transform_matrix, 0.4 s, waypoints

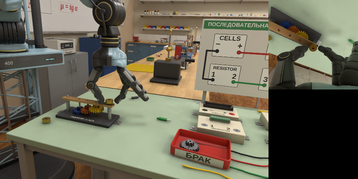R 744 63 913, 0 0 -100, 69 73 -1, 33, tips 0 -30 176, 30 125 157, 0 27 178, -30 122 159. Camera 1235 -384 1148, -62 73 -29, 76 65 3
matrix: -0.727 0.687 -0.004 0.744 0.687 0.727 -0.003 0.063 0.001 -0.005 -1.000 0.913; gripper: 0.033; thumb: 0.000 -0.030 0.176; index: 0.030 0.125 0.157; middle: 0.000 0.027 0.178; ring: -0.030 0.122 0.159

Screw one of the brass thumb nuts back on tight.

matrix: -1.000 -0.024 -0.007 0.744 -0.024 1.000 0.000 0.064 0.007 0.000 -1.000 0.914; thumb: 0.000 -0.029 0.175; middle: 0.000 0.026 0.178; ring: -0.030 0.126 0.156
